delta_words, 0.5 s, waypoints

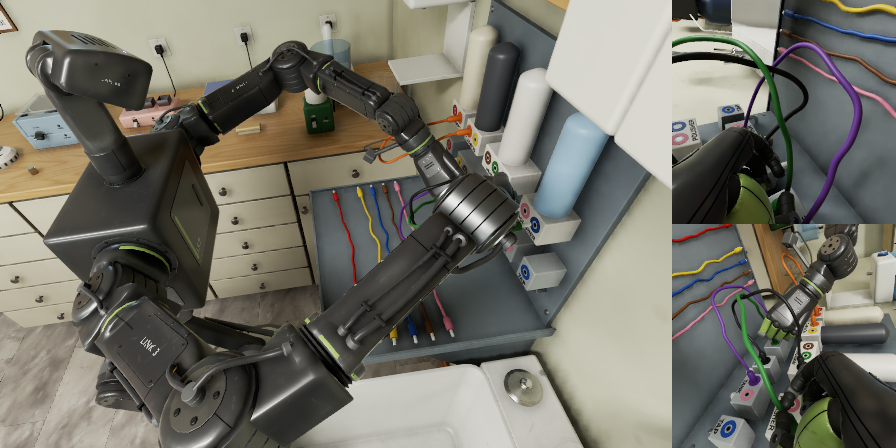R 210 427 375, 62 78 7, -12 0 99, 0, tips 18 37 106, 19 53 108, 6 45 63, -10 43 56, -22 42 51. L 214 543 594, 67 70 25, -10 -25 96, 7, tips 18 -31 106, 18 -63 108, 6 -44 73, -10 -41 63, -22 -39 56. Base. Camera 676, -7 72 69, 100 9 0

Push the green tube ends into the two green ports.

R away 2 cw 1t502519488i504483487m500500500r500500500l500500500 L left 40 up 70 tipnear 6 ccw 1 open 1t500501500i500501500m499500501r500500503l501500503 B500500500
